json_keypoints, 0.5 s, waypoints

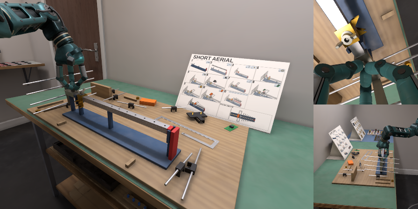R 514 233 135, 1 11 -99, -55 83 9, 1, tips 0 -13 151, 6 4 149, -6 3 148. Base. Camera 210 -362 315, 78 50 -38, 56 -83 5
{"arm": {"points": [512.8, 219.7, 254.5, 520.3, 224.3, 134.4, 508.4, 242.0, 136.2], "thumb": [0.0, -12.9, 151.1], "index": [6.3, 3.6, 148.7], "middle": [-5.9, 3.4, 148.4]}, "base": [0.0, 0.0, 0.000]}

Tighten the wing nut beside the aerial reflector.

{"arm": {"points": [506.6, 234.4, 254.5, 509.8, 220.5, 134.1, 503.4, 254.2, 134.9], "thumb": [0.0, -15.3, 153.0], "index": [13.6, 7.8, 152.9], "middle": [-13.4, 7.7, 152.9]}, "base": [-0.1, 0.0, 0.001]}
